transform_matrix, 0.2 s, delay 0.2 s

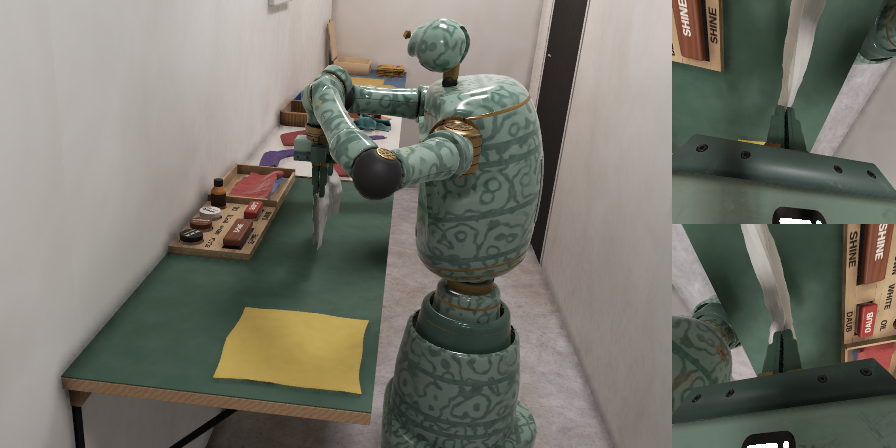R 394 105 188, 0 0 -100, 100 0 0, 2. L 394 270 187, -1 -1 -100, -100 0 1, 2. Base. Camera 226 1699 674, 8 -93 -36, -99 -11 6
right matrix: 0.002 1.000 0.001 0.394 1.000 -0.002 0.001 0.105 0.001 0.001 -1.000 0.188; gripper: 0.002
left matrix: -0.002 -1.000 -0.011 0.394 -1.000 0.002 -0.010 0.270 0.010 0.011 -1.000 0.187; gripper: 0.002
base: 0.000 0.000 0.000

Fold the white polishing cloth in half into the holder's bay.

right matrix: 0.002 1.000 0.001 0.395 1.000 -0.002 0.003 0.104 0.003 0.001 -1.000 0.188; gripper: 0.001
left matrix: -0.002 -1.000 -0.012 0.394 -1.000 0.002 -0.008 0.268 0.008 0.012 -1.000 0.188
base: -0.001 -0.104 -0.001
